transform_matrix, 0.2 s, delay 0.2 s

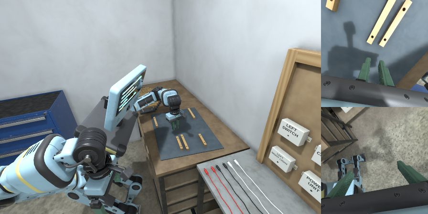R 272 -418 284, 0 0 -100, 0 -100 0, 110. L 463 197 73, 0 1 -100, -86 -51 -1, 21. Base. Camera 486 -699 759, -11 86 -50, 99 8 -8
right matrix: 1.000 -0.001 0.003 0.272 -0.001 -1.000 0.000 -0.418 0.003 0.000 -1.000 0.284; gripper: 0.110
left matrix: 0.511 -0.859 0.002 0.463 -0.859 -0.511 0.009 0.197 -0.007 -0.006 -1.000 0.073; gripper: 0.021
base: 0.000 0.000 0.000

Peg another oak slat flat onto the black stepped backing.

right matrix: 1.000 -0.001 0.003 0.272 -0.001 -1.000 0.001 -0.418 0.003 -0.001 -1.000 0.284
left matrix: 0.275 -0.962 0.009 0.510 -0.962 -0.275 0.002 0.124 0.001 -0.009 -1.000 0.064
